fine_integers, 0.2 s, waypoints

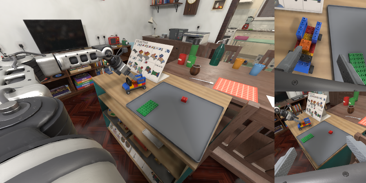R 340 -134 381, 51 77 -38, 85 -53 4, 110. L 469 495 139, 64 -14 -75, -22 -98 0, 78. Base. Head 46 36. Camera 101 63 429, 56 58 -59, 72 -70 0
33989,-13448,38058,-19610,-11224,-13463,11000,46878,49511,13878,28558,-3170,10690,7769,0,0,0,8018,6286

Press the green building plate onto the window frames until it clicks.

34063,-13377,38025,-19610,-11223,-13464,11000,44908,40285,10878,29324,-1395,10233,7769,5,-3,0,7974,6212
